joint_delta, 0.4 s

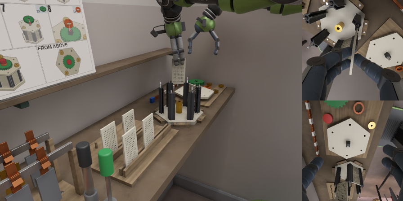R joints 0 -1 99 22 -63 164, 514 -158 202, -6 21 -98, -96 -28 0, 100, tips 0 -59 145, 12 58 147, -12 57 146. L joints -11 9 88 31 -77 138, 514 72 198, -18 -3 -98, 57 -82 -8, 0, tips 0 8 145, 12 -7 147, -12 -8 147. Torso joints 842. Base. Camera 134 777 351, 55 -75 -36, -81 -58 -3

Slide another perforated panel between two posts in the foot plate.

R500500500500500500501t500501500i500501500m500501500 L499504435510550464500t500493497i500508497m500508497 B500500500
